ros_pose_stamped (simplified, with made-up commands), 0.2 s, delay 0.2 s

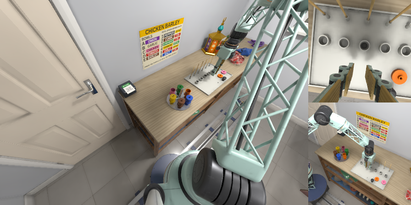R 805 -416 112, -1 2 -100, 57 -82 -2, 32. Base. Camera 52 205 736, 58 -4 -81, -7 -100 0
pose: {position: {x: 0.8045, y: -0.4159, z: 0.1124}, orientation: {x: -0.955, y: -0.297, z: 0.002, w: 0.009}}
gripper: {position: 0.0323}
base: {forward: 0.0000, left: 0.0000, turn_left: 0.000}

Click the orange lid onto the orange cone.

pose: {position: {x: 0.8431, y: -0.5058, z: 0.0909}, orientation: {x: -0.955, y: -0.296, z: -0.002, w: -0.001}}
base: {forward: -0.0001, left: 0.0001, turn_left: 0.000}
